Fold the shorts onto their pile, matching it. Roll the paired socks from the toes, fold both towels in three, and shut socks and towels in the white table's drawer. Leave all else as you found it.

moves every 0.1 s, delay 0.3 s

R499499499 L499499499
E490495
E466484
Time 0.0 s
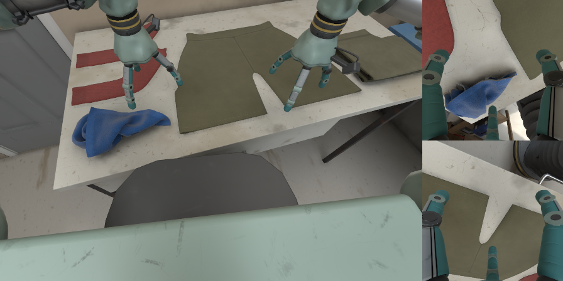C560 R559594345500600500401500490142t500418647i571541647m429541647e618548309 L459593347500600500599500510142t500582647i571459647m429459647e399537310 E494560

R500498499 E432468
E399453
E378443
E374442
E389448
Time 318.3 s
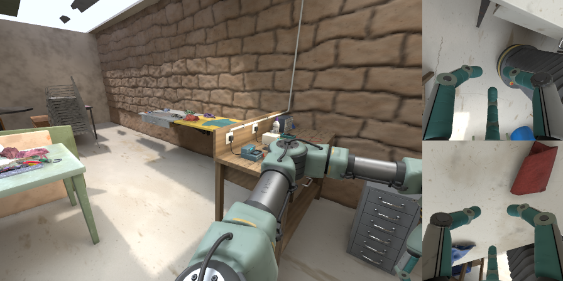C518 R624596148500600500401500514081t500470646i531517646m430540647e565545109 L612605312501597475505475403040t500528646i524486647m476486646e549550361 E586518

B500503583
B500503586
B499503588
B499502588
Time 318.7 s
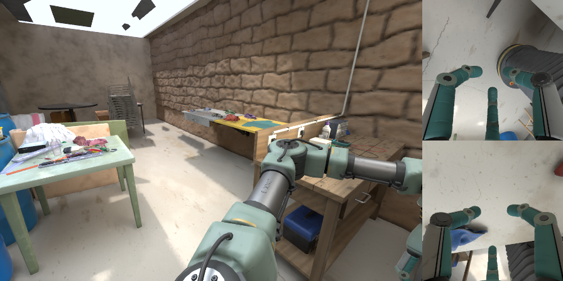C518 R624595148500600500401500514081t500470646i531517646m430540647e565545109 L612605312502597475505475403040t500528646i524486647m476486646e550550361 E586518

B499502588
B499502588
B499503587
B500503586
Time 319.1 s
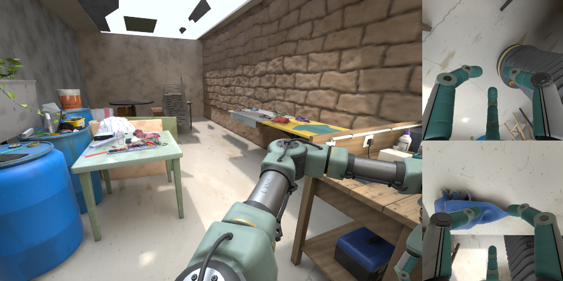C518 R624595148500600500401500514081t500470646i531517646m430540647e565545108 L612605311501597474505474403040t500528646i524486647m476486646e549550361 E586518

B500503583
B499502580
B499502576
B499502572
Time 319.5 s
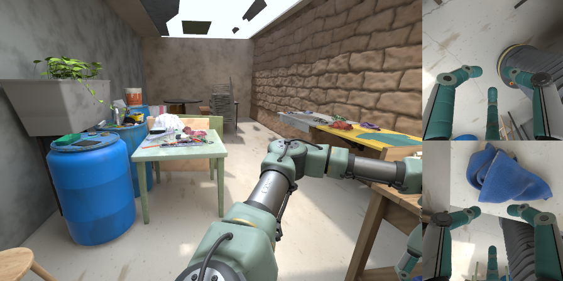C518 R624595148500600500401500514081t500470646i531517646m430540647e565545109 L612605311501597474505474403040t500528646i524486647m476486646e549550361 E586518

B500502566
B500502561
B500502555
B499501549
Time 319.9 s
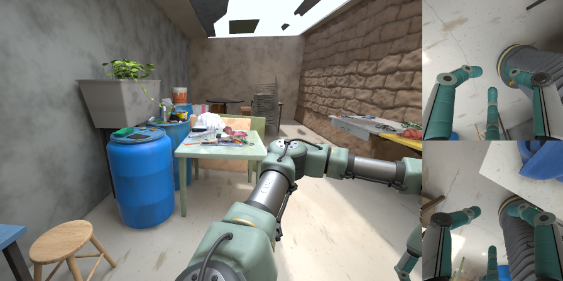C518 R624595148500600500401500514081t500470646i531517646m430540647e566545109 L612605311502597474505474403040t500528646i524486647m476486646e550550361 E586518

B499501543
B500501536
B500501528
B500500520
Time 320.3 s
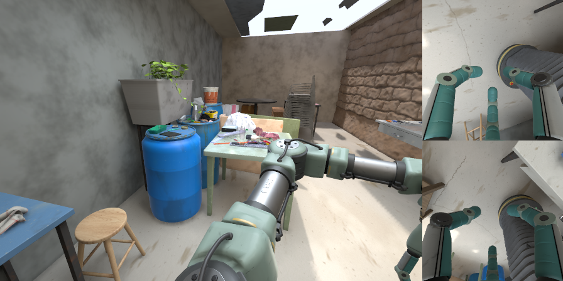C518 R624595148500600500401500514081t500470646i531517646m430540647e565545109 L612605311501597474505474403040t500528646i524486647m476486646e549550361 E586518

B500500513
hold
hold
hold
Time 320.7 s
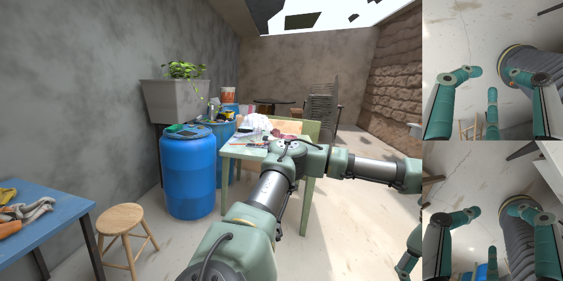C518 R624595148500600500401500514081t500470646i531517646m430540647e565545108 L612605311501597474505474403040t500528646i524486647m476486646e550550360 E586518

E491500
E468503
E441506
E424508
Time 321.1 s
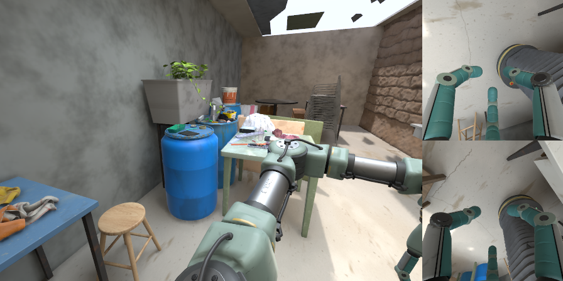C518 R624595148500600500401500514081t500470646i531517646m430540647e566545109 L612605312502597475505475403040t500528646i524486647m476486646e549550361 E586518

E429507
E452504
hold
hold
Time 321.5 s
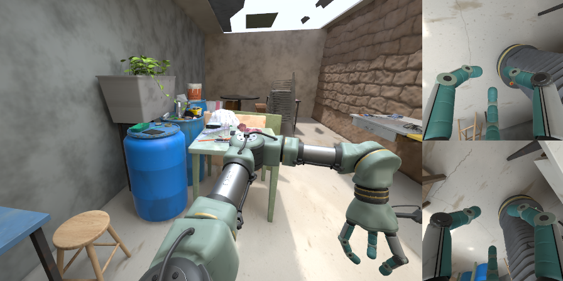C519 R641595183500600500401500488081t500470646i531517646m430540647e595544130 L587604338508597476530475408040t500528646i524486647m476486646e514549369 E571520

hold
hold
hold
hold
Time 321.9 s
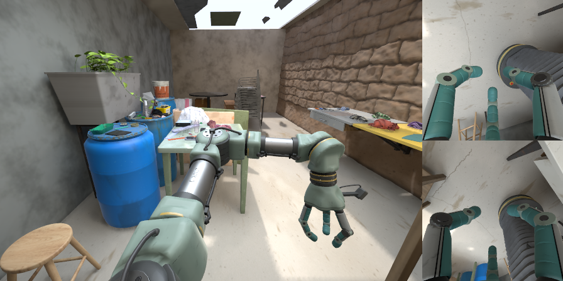C519 R645595195500600500402500479081t500470646i531517646m430540647e603544138 L578604345510597477538475411040t500528646i524486647m476486646e502549370 E566520

B501500501
B503501502
B507503504
B511505506
B516507508
B521509511
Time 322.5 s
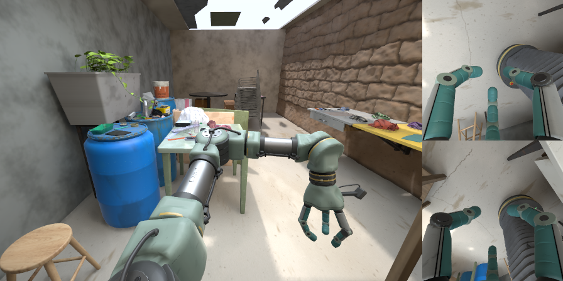C519 R645595195500600500402500479081t500470646i531517646m430540647e604544139 L578604345510597477538475411040t500528646i524486647m476486646e502549370 E566520

B526512513
B529513515
B533515517
B537517519
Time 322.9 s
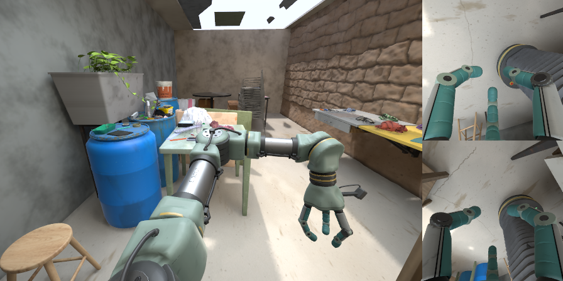C519 R645595195500600500402500479081t500470646i531517646m430540647e604544139 L578604345510597477538475411040t500528646i524486647m476486646e502549370 E566520

B541519521
B544520522
B547521524
B550522526
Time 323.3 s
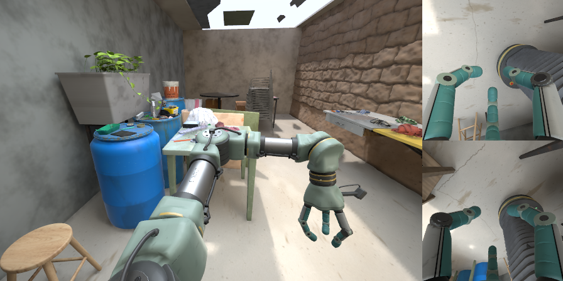C519 R645595195500600500402500479081t500470646i531517646m430540647e604544139 L578604345510597477538475411040t500528646i524486647m476486646e502549370 E566520

B553524528
B555525528
B557526529
B559527530
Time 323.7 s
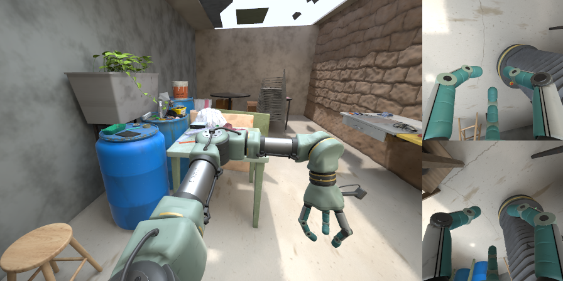C519 R645595195500600500402500479081t500470646i531517646m430540647e603544139 L578604345510597477538475411040t500528646i524486647m476486646e502549370 E566520

B561528531
B561529532
B562529532
B562529532
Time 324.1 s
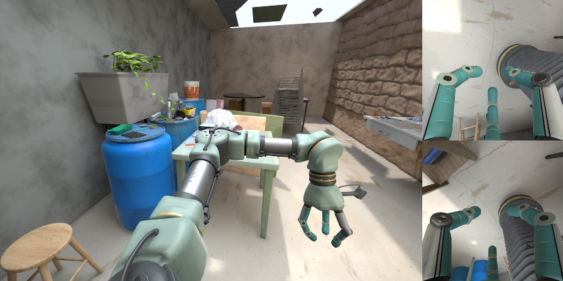C519 R645595195500600500402500479081t500470646i531517646m430540647e603544139 L578604345510597477538475411040t500528646i524486647m476486646e502549370 E566520

B562529532
B562529532
B562528532
B561527531
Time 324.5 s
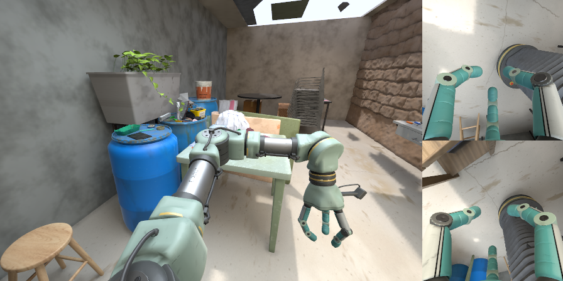C519 R644595195500600500402500479081t500470646i531517646m430540647e603544138 L578604345510597477538475411040t500528646i524486647m476486646e501549370 E566520

B559527530
B557527529
B555526529
B553524528
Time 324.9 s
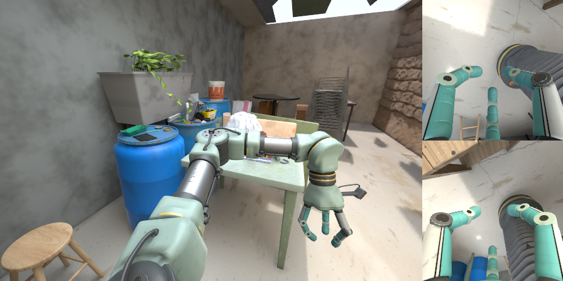C520 R644595195500600500402500479081t500470646i531517646m430540647e603544138 L577604345510597477538475411040t500528646i524486647m476486646e501549370 E566520

B551523526
B548522524
B545520523
B542519522
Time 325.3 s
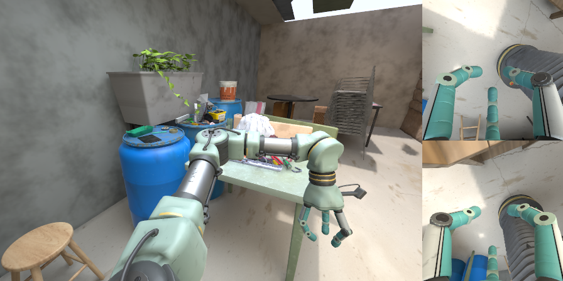C520 R644595195500600500402500479081t500470646i531517646m430540647e603544138 L577604345510597477538474411040t500528646i524486647m476486646e501549369 E566520

B538517520
B534515517
B530513515
B526512513
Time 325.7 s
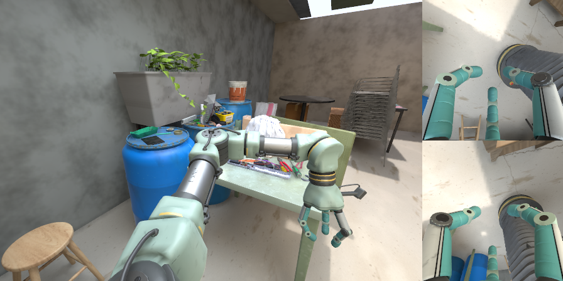C520 R644595195500600500402500479081t500470646i531517646m430540647e603544138 L577604345510597477538474411040t500528646i524486647m476486646e501549369 E566520

B522510511
B517508509
B513505507
B508503505
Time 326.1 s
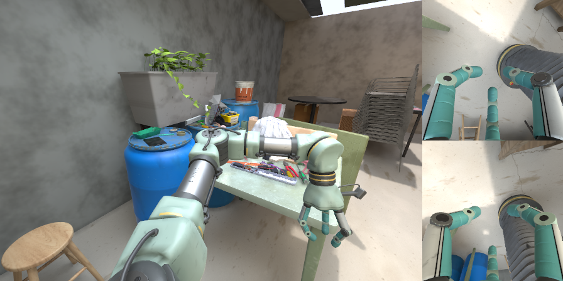C520 R644595195500600500402500479081t500470646i531517646m430540647e603544138 L577604345510597477538474411040t500528646i524486647m476486646e501549369 E566520

B504502502
B502501500
B504500498
B508499498
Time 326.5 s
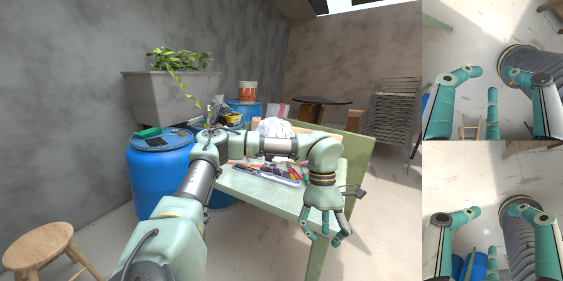C520 R644595195500600500402500479081t500470646i531517646m430540647e603544138 L577604345510597477538474411040t500528646i524486647m476486646e501549369 E566520

B513500497
B517500496
B520500495
B524500494
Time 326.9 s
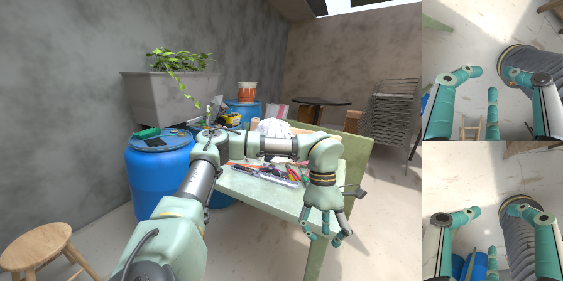C519 R645595195500600500402500479081t500470646i531517646m430540647e604544139 L578604345510597477538475411040t500528646i524486647m476486646e503549370 E566520

B527500494
B531499493
B534499492
B538500491
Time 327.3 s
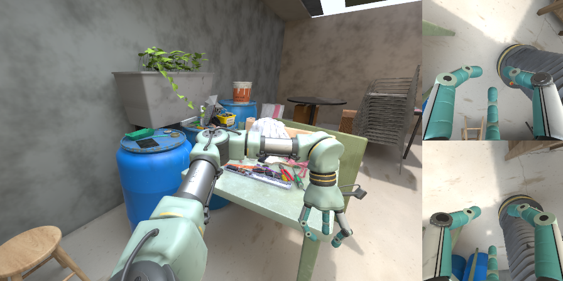C519 R645595195500600500402500479081t500470646i531517646m430540647e603544138 L578604345510597477538475411040t500528646i524486647m476486646e501549369 E566520

B540500490
B543499489
B546499489
B549499489
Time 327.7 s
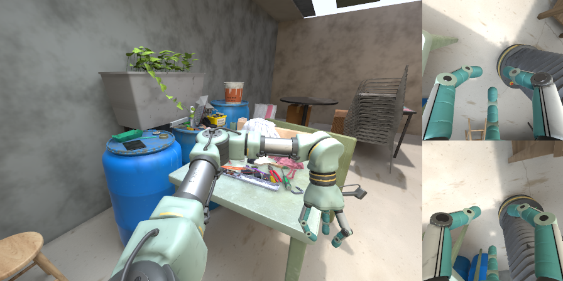C519 R645595195500600500402500479081t500470646i531517646m430540647e604544139 L578604345510597477538475411040t500528646i524486647m476486646e502549370 E566520

B551499488
B554499487
B556500487
B557499486
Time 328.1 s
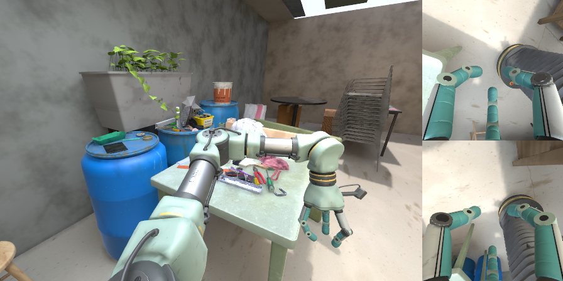C519 R645595195500600500402500479081t500470646i531517646m430540647e604544138 L578604345510597477538475411040t500528646i524486647m476486646e502549370 E566520

B559499486
B560499486
B561499485
B562499485
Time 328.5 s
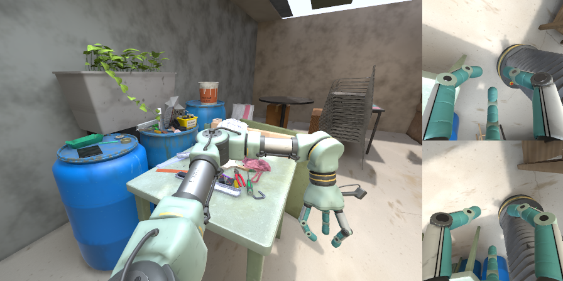C520 R645595195500600500402500479081t500470646i531517646m430540647e604544138 L578604345510597477538474411040t500528646i524486647m476486646e502549369 E566520

B563499485
B564499485
B564499485
B564499485
